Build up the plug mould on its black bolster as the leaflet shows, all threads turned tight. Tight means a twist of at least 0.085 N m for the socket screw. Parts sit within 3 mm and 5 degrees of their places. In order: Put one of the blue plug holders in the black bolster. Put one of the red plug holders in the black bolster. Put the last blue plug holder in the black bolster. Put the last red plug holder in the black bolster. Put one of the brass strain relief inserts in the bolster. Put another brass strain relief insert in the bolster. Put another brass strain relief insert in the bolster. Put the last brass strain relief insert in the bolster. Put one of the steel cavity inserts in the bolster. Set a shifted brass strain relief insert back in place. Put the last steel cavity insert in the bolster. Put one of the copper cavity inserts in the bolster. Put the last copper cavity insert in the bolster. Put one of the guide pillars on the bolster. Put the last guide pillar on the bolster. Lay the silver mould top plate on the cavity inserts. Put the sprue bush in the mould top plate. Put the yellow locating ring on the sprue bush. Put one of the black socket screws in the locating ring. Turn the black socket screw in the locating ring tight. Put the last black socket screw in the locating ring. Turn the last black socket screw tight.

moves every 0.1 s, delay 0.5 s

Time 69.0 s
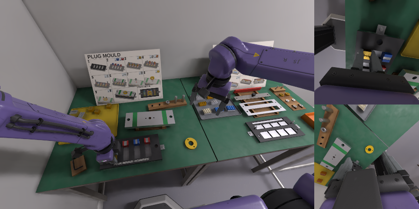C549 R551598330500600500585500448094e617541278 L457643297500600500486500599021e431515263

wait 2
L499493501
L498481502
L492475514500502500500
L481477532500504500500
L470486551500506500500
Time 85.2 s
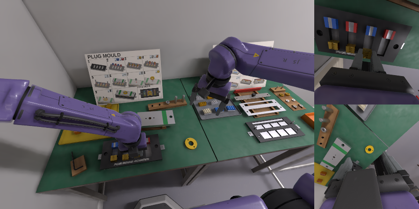C549 R551599330500600500585500448094e617541278 L482638300500600500599500514025e425527275

L500506500
L500507500
L500507500
L500507499
L500507498
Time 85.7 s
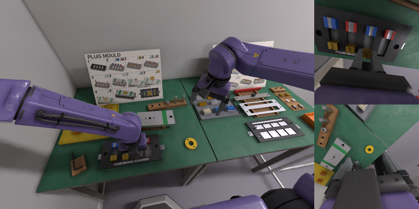C549 R551599330500600500585500448094e617541278 L482639300500600500599500514025e425527275

L500506498
L500505499
hold
hold
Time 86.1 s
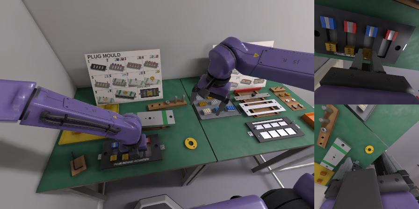C549 R551599330500600500585500448094e617541278 L482641300500600500599500514025e426528277

hold
L500501500500500500510
L500501500500500500508
hold
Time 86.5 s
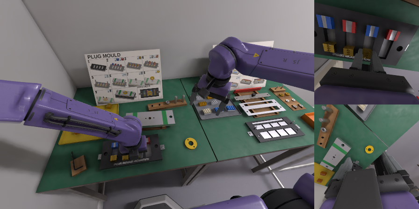C549 R551599331500600500585500448094e617541278 L482643300500600500599500514025e427528277

hold
hold
hold
L500495500
L499483501
